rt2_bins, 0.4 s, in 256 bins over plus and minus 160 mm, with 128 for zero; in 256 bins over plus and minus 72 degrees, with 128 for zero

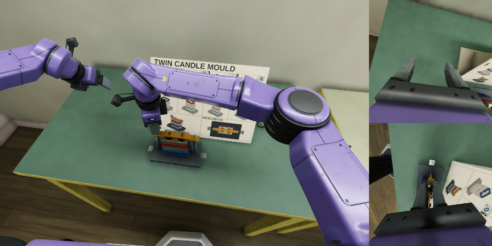R 461 122 1005, 0 0 -100, 97 26 0, 17. L 606 350 1055, 53 -3 -85, -6 -100 0, 74. Base. Camera 124 5 1496, 59 3 -80, 6 -100 0

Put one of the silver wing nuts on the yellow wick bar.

0 128 128 122 128 128 128 255 128 128 128 128 128 128 54 128 128 128
